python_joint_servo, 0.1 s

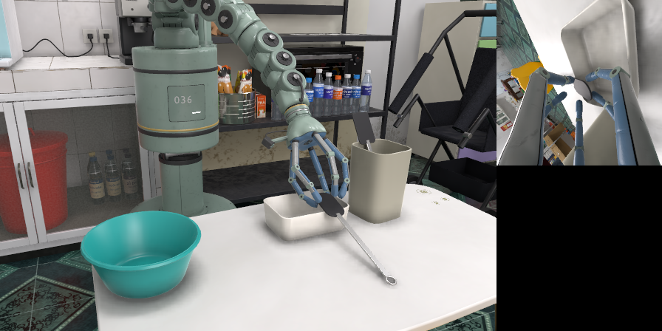R joints 27 31 -30 10 -70 9 -16, 759 145 611, 69 0 -72, -22 95 -21, 46, tips 0 -26 192, 30 -10 191, 18 25 191, -18 25 191, -31 -10 191. Torso joints 3. Camera 1454 -336 972, -87 37 -33, 39 92 1
arm.servo_j([0.464, 0.542, -0.525, 0.173, -1.215, 0.154, -0.284])
arm.gripper.move(0.046)
arm.move_thumb(0.000, -0.026, 0.192)
arm.move_index(0.030, -0.010, 0.191)
arm.move_middle(0.018, 0.025, 0.191)
arm.move_ring(-0.018, 0.025, 0.191)
arm.move_little(-0.031, -0.010, 0.191)
torso.move(0.003)

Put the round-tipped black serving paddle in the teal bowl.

arm.servo_j([0.464, 0.551, -0.520, 0.171, -1.287, 0.155, -0.236])
arm.gripper.move(0.036)
arm.move_thumb(0.000, -0.020, 0.192)
arm.move_index(0.026, -0.009, 0.191)
arm.move_middle(0.015, 0.021, 0.191)
arm.move_ring(-0.015, 0.021, 0.191)
arm.move_little(-0.027, -0.009, 0.191)
torso.move(0.009)
